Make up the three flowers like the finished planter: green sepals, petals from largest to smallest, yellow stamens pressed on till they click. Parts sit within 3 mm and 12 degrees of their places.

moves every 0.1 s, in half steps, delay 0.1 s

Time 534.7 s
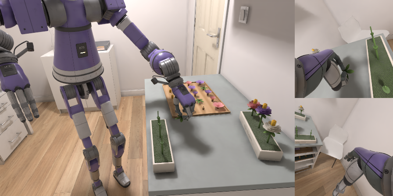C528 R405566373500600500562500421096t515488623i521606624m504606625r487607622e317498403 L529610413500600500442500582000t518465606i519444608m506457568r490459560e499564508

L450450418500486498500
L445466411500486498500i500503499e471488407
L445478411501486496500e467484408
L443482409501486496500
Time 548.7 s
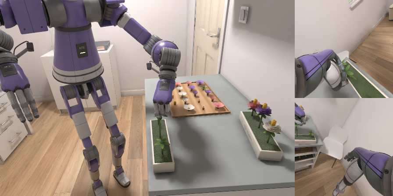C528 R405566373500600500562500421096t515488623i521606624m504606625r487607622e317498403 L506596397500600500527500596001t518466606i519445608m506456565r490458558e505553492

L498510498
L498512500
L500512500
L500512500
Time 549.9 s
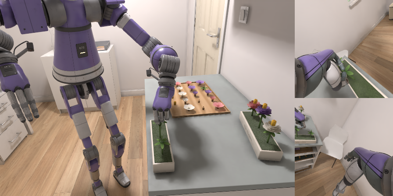C528 R405566373500600500562500421096t515488623i521606624m504606625r487607622e317498403 L505603397500600500527500596001t518466607i519445608m506456565r490458558e503555492

L500512500
L500510500
hold
L500502500
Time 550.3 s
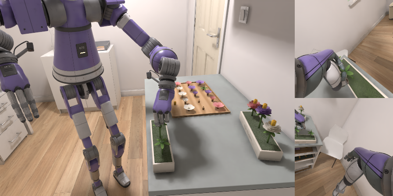C528 R405566373500600500562500421096t515488623i521606624m504606625r487607622e317498403 L505606397499600500527500596001t518466607i519445608m506456565r490458558e502556492

hold
hold
Lt500498499i501503498
Lt500499500i500501500
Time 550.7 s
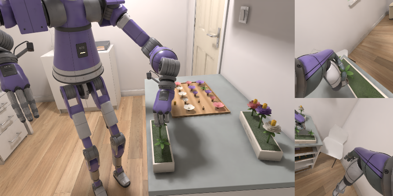C528 R405566373500600500562500421096t515488623i521606624m504606625r487607622e317498403 L505606397500600500527500596001t518466607i519445608m506456565r490458558e502556492

Lt500501500i500499500
Lt500502500i500498500
Lt500503500i500497500
Lt500507501i499491500m500501504r500501503
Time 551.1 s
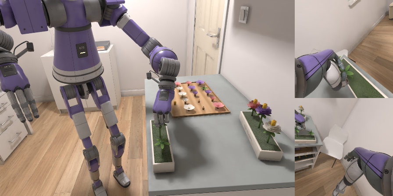C528 R405566373500600500562500421096t515488623i521606624m504606625r487607622e317498403 L505606397500600500527500596002t518467607i519444608m506456565r490458558e502556492

Lt500505500m500500506r500501505
Lt500502500i499494500m500500506r500501506
Lm500500505r500500505
Lr500500503
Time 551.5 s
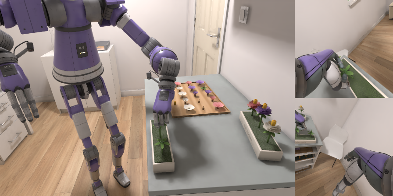C528 R405566373500600500562500421096t515488623i521606624m504606625r487607622e317498403 L505606397500600500527500596012t518473607i518435608m506456571r490460563e502556492

L500496500
L500478500m500500501
L503460505
L517450525500492500500e526484530
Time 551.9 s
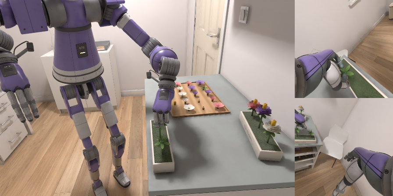C528 R405566373500600500562500421096t515488623i521606624m504606625r487607622e317498403 L505604397499600500527500596011t518472607i518435608m506456574r490460565e502555492

L531454549500484500500
L545472576500476500500r500500501
L553496591500472500500
L559510596500470500500
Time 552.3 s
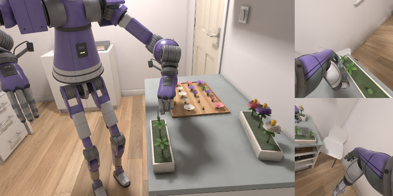C528 R405566373500600500562500421096t515488623i521606624m504606625r487607622e317498403 L509596404500600500520500598011t518472607i518435608m506456574r490460565e508553503

L560518596500468500500
L559522594500470500500
L559524596502470500500
L557524593502470500500
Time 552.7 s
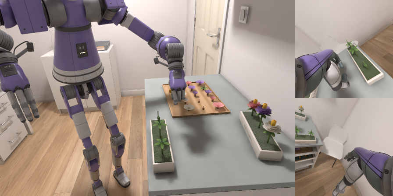C528 R405566373500600500562500421096t515488623i521606624m504606625r487607622e317498403 L524599427500600499494501600011t518472607i518435608m506456574r490460566e510552524

L557524593500470500500
L559526596500468500500
L559524596500468500500
L559524596500470500500
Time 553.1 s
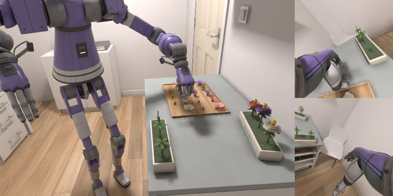C528 R405566373500600500562500421096t515488623i521606624m504606625r487607622e317498403 L534603444500600499475501597011t518472607i518435608m506456574r490460566e510547542

L559524594500470500500
L559524596502470500500
L557524593502470500500
L557524593500470500500
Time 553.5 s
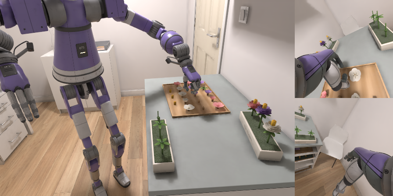C528 R405566373500600500562500421096t515488623i521606624m504606625r487607622e317498403 L549609467500600500451500587011t518472607i518435608m506456574r490460566e508539554

L557524595500470500500
L559524596500470500500
L560524596500468500500
L557524593502468500500e498484512
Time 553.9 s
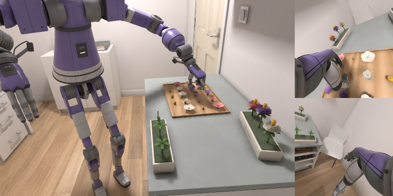C528 R405566373500600500562500421096t515488623i521606624m504606625r487607622e317498403 L561614488499600499433500574011t518472607i518435608m506456574r490460566e507533561

L559524596502468498500
L557524593500470498500
L555526593500470500500
L547528578502476500500
